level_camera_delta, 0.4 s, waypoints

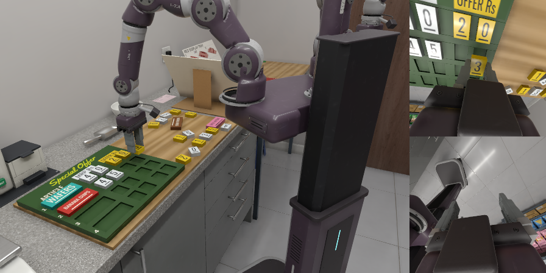R 607 270 1214, 0 100 0, 85 0 53, 94. L -245 497 942, 1 100 1, 45 -2 89, 33. Base. Camera 1493, -1 44 90, 100 2 0

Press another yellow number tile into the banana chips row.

R500500500500500500500 L475517459498500501467 B501500500
